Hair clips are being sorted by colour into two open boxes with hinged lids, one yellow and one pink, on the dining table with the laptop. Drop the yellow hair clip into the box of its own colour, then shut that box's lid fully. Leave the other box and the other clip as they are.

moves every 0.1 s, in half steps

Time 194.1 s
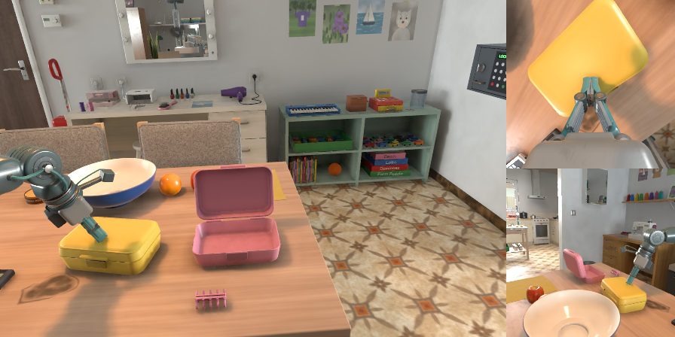C524 R408607410517592535570513430000e387552368

hold
hold
R500490500
R500452500496500501530
R499410499
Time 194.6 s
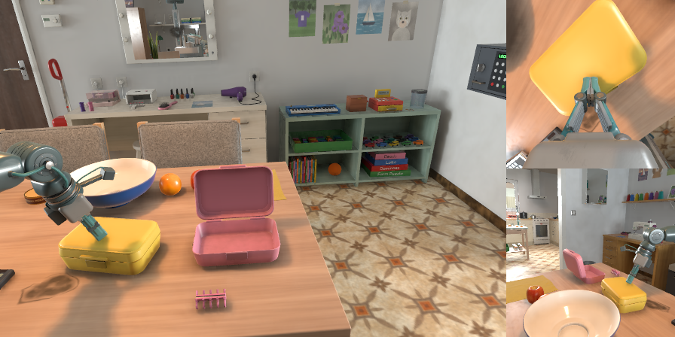C524 R408604410517593533570512430000e387550368

R496376493500500500540
R490370482500500500540
R486376472500500500540
R483390466500500500540
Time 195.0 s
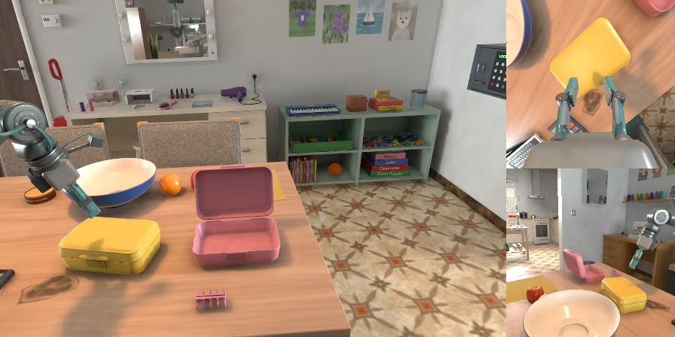C524 R406584407517593533570512430050e386534367

R484412470500500500540
R489444480500500500538
hold
hold
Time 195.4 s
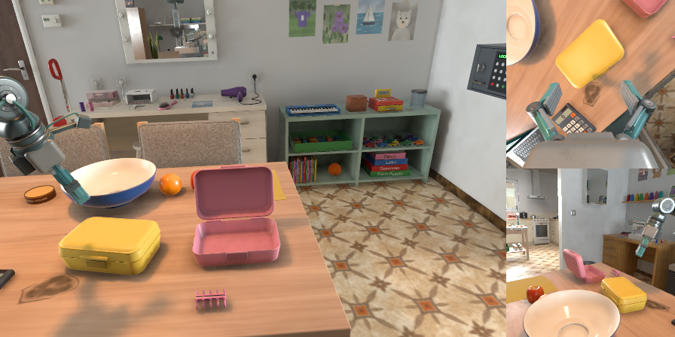C524 R405574404517593533570512430095e384525363

hold
hold
hold
hold
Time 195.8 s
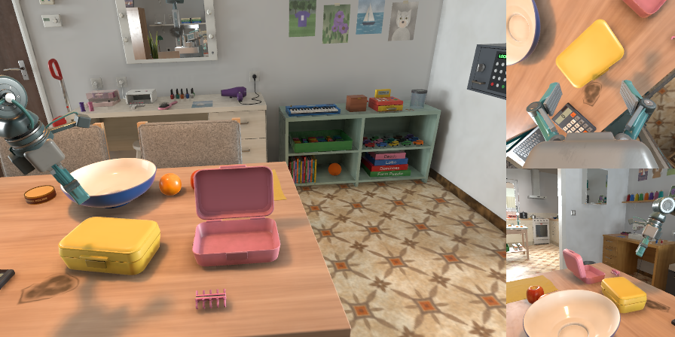C524 R405574404517593533570512430095e384524363

hold
hold
hold
hold
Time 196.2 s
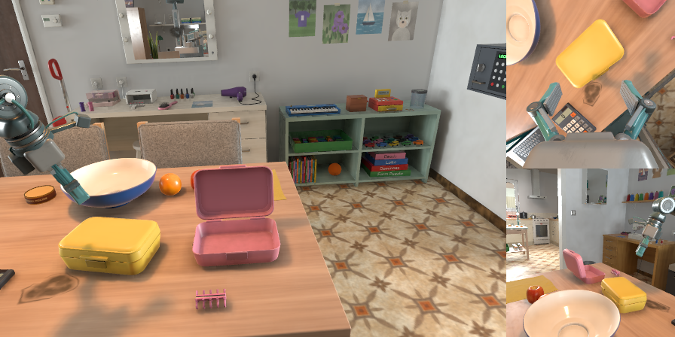C524 R405574404517593533570512430095e384524363

done
